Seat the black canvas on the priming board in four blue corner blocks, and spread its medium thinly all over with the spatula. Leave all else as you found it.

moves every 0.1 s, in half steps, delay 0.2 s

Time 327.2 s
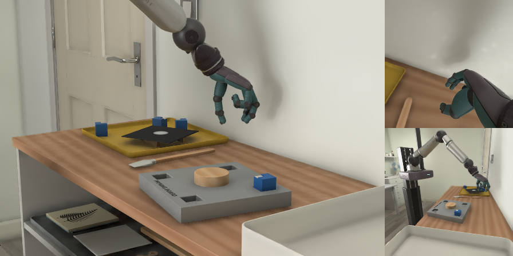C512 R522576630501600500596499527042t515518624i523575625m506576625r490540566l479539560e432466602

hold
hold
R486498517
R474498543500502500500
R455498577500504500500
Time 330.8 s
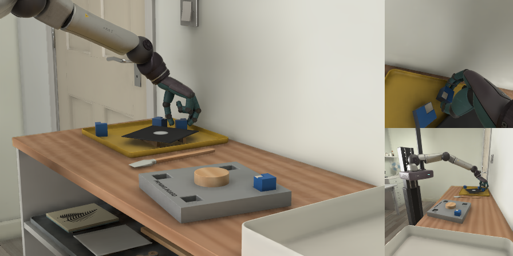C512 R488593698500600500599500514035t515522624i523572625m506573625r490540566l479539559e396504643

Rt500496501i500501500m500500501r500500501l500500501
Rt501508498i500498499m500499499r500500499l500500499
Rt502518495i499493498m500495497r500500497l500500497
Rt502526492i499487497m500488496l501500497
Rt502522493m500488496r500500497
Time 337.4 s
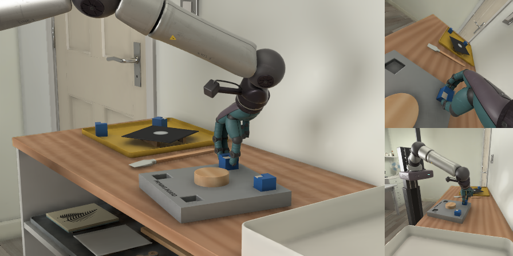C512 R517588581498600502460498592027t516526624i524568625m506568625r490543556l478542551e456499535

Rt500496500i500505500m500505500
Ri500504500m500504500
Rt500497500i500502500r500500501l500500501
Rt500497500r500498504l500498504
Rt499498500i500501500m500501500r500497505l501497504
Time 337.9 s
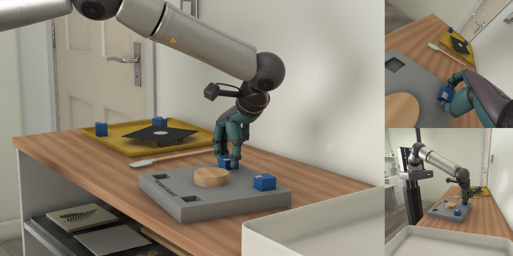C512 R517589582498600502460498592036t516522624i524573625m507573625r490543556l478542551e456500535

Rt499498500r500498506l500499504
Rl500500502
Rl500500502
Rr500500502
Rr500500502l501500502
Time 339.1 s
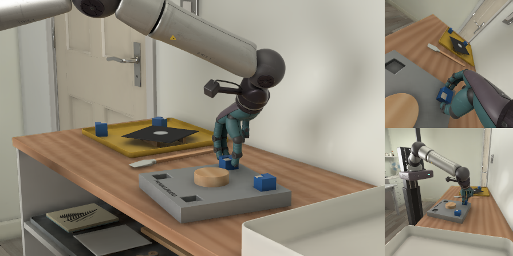C512 R517585582498600502460498592040t515519624i524574625m507574625r490540566l479539559e455496535

R456468605500524500500
R446486626500528500500
R443494634500530500500
R443496636500530498500
R443498638500530498500
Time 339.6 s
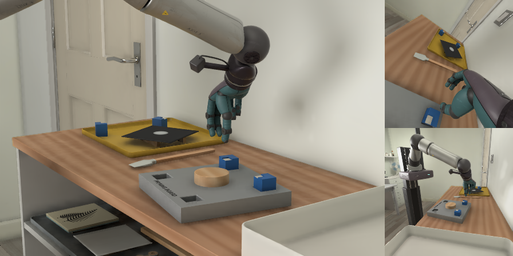C512 R511577599498600502472498596040t515519624i524574625m507574625r490540566l478539559e453484538

R443498638500532498500
R443498638500532500500
R443498636500532500500
R443498636500530500500
R443498636500530498500
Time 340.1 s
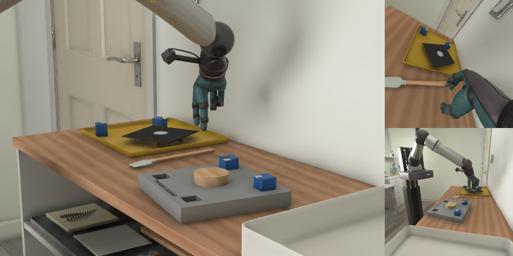C512 R501577626499600501493499600040t515519624i524574625m507574625r490540566l478539559e452476551

R443498636500530498500
R443498636500532498500
R441498636500532500500
R443496638502532498500
R443496638502530498500
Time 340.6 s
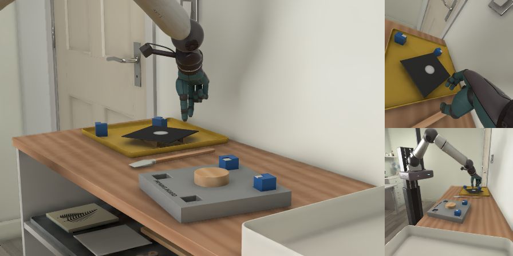C512 R491577654499600500514500599040t515519624i524574625m507574625r490540566l478539559e448471572

R443496636500530498500
R443496636500530498500
R443496636500530498500
R445498634500530498500
R450508621500528498500
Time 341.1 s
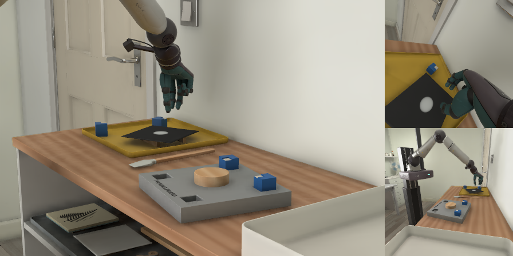C512 R480577681499600500534500594040t515519624i524574625m507574625r490540566l478539559e436468600

R456522603500524498500
R469534569
R482540538
R491530515502504500500
hold
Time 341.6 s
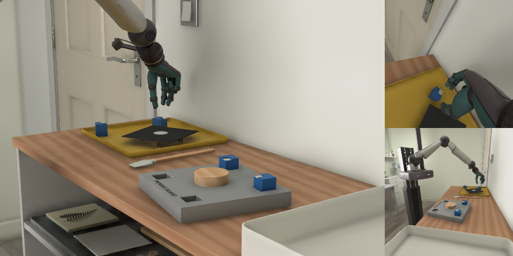C512 R473581702500600499549501587040t515519624i524574625m507574625r490540566l478539559e422475621

hold
hold
hold
hold
hold
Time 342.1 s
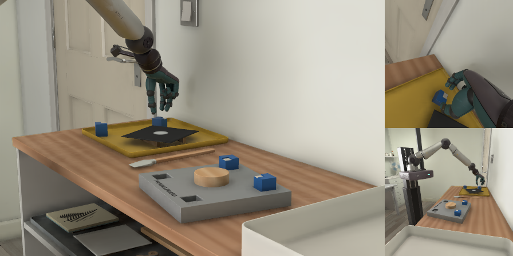C512 R472584704499600500550500587040t515519624i524574625m507574625r490540566l478539559e422476622

hold
R500498496
R499498494
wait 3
R498514498
R498528498
R498540498
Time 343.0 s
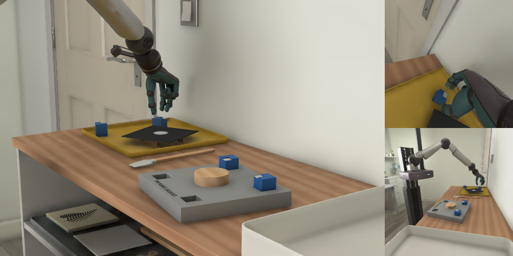C512 R472584703499600500550500587040t515519624i524574625m507574625r490540566l478539559e422476621

R498540498
R498530496
hold
hold
Rt500505500i500495500m500494500
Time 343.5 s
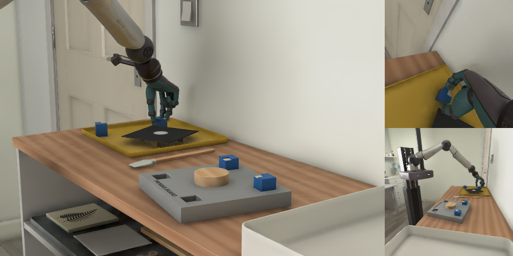C512 R472591703499600500550500587040t515519624i524574625m507574625r490540566l478539559e424481623

Rt500502500i500499500m500499500
Rt501510499i499496500m500496499r500500499l500500499
R500498498t500503500i500496500m500495500r500500501l501500500
Rt500503500m500496500r500500501
Rt500499500i501500500m500501500r500500501
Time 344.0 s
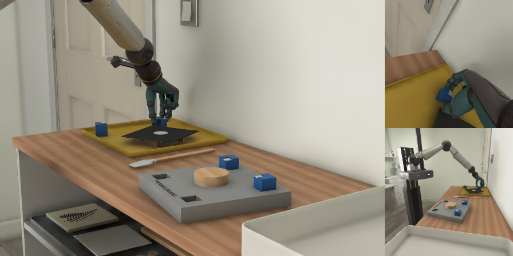C512 R472592703499600500550500587031t515525624i523571625m507571625r490540566l478539559e424481623

Rt501510498i499497499m500498499r500500498l500500499
Rt502520494i499493498m499493497r500500497l500500497
Rt502524492i498489497m499489496
Rt502522493r500500497
Ri499487497m500488496r500500497l501501498
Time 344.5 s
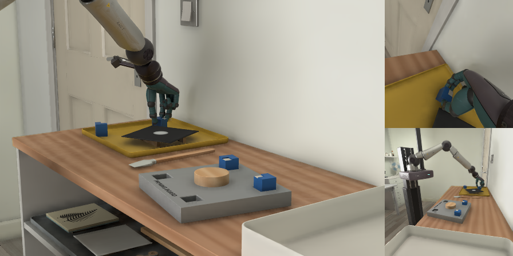C512 R472592703499600500550500587027t516527623i524570625m506570625r490540564l479539557e424481623

Rl501501498
Rr500500497l501501498
Rt502522493r500500497l500500498
hold
R498494498r500501497l500500498
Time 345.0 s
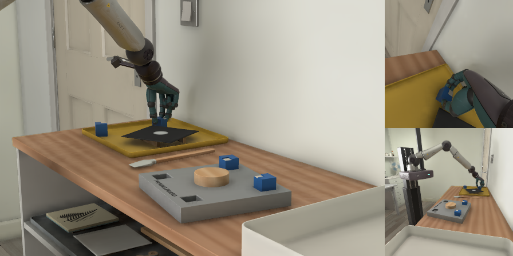C512 R472592703499600500550500587026t516527623i524569625m507569625r490540560l479540554e424481623

R498476498
R498452496
R499424488r500501499l500501499
R501406472500504500500
R504414437500508500500
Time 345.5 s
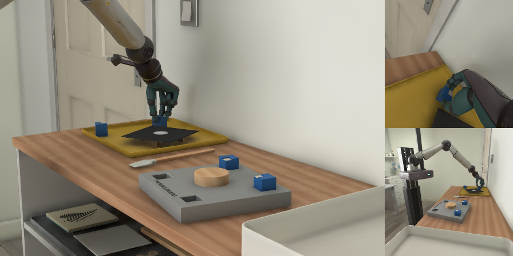C512 R472588703500600500550500587026t516527623i524569625m507569625r490541557l479540552e423477621

R507432403500512500500r499501499l500501499
R510460374500516500500
R511480360500518500500
R512492352498520500500
R510496350498520500500
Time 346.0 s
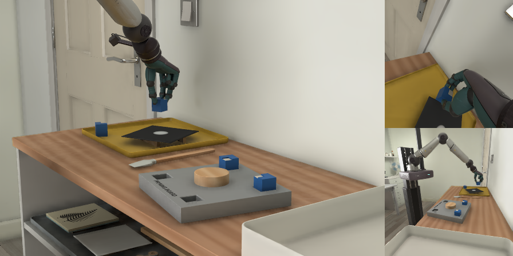C512 R473575688500600500556500583026t516527623i524569625m507569625r490542556l478542551e422461610

R509498348498520500500
R511498348500520500500
R511498348500518500500
R511498348500518500500
R509498348500518500500
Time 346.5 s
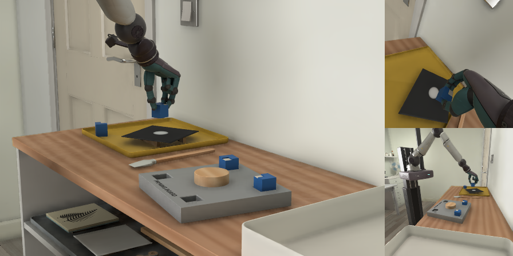C512 R475574659500600500567500575026t516527623i524569625m507569625r490542556l478542551e425451594

R509498348500520500500
R509498348500520500500
R511498348498520500500
R511500348498520502500
R512498350500520502500e507490387
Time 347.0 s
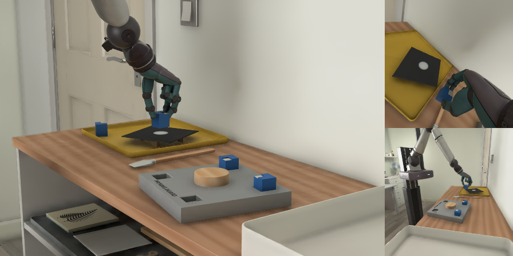C512 R477574630500600500576500565026t516527623i524569625m507569625r490542556l478542551e428446574

R510498350500520502500e505494383
R511498348500520500500e497496382
R511498348500518500500
R512498350500520500500
R510498350500520500500
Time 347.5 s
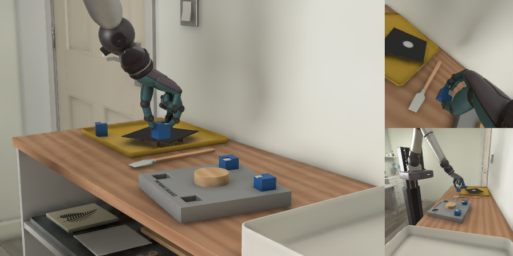C512 R479574600500600500584500554026t516527623i524569625m507569625r490542556l478542551e428444552

R510502352500520500500
R507516369500516500500
R508532393500514500500
R503544429
R502548462
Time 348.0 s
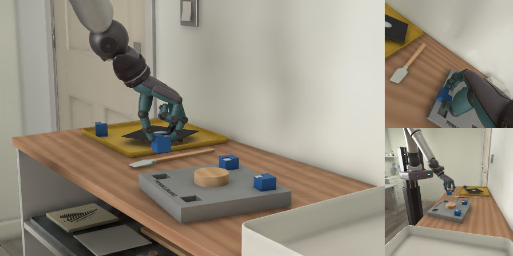C512 R481575572500600500590500544026t516527623i524569625m507569625r490542556l478542551e424447531

R498536484
hold
hold
hold
hold
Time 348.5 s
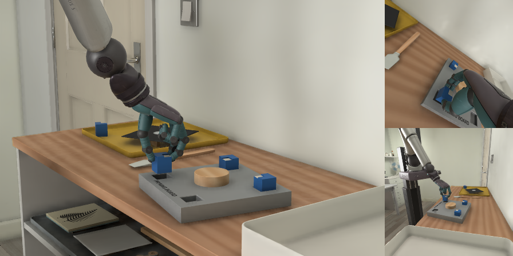C512 R481582565499600500591500541026t516527623i524569625m507569625r490542556l478542551e427452527

hold
hold
hold
R498500502
hold
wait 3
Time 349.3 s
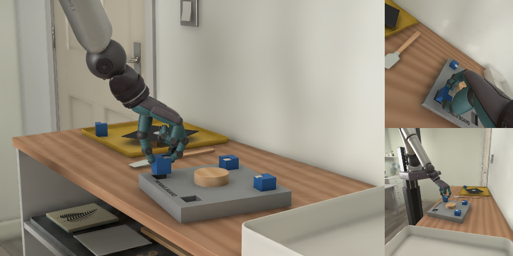C512 R481583566500600500591500541026t516527623i524569625m507569625r490542556l478542551e427452527

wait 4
R500506498
R500512498502498500500
R502520498
R500520498
R500520498502500500500
R498518498t502517495i498491498m499492498r500501500
R498516498t501506498i499497499m500497499
